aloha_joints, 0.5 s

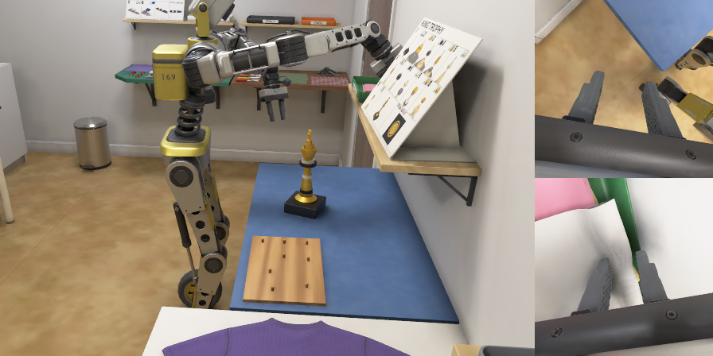R joints 107 22 -100 57 -105 65 -43, 707 -186 409, 67 -8 -74, 73 -9 68, 28. L joints 89 76 -110 138 -107 56 5, 318 205 171, 18 -29 -94, -86 -51 0, 43. Torso joints 474. Base. Camera 204 -1715 751, 4 91 -41, 100 -3 2
[1.559, 1.330, -1.920, 2.401, -1.874, 0.984, 0.086, 0.39, 1.872, 0.385, -1.743, 1.000, -1.824, 1.130, -0.756, 0.25, 0.474, 0.000, 0.000, 0.000]

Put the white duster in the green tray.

[1.559, 1.330, -1.920, 2.402, -1.874, 0.984, 0.086, 0.39, 1.887, 0.358, -1.737, 0.938, -1.858, 1.085, -0.772, 0.25, 0.474, 0.000, 0.000, 0.000]
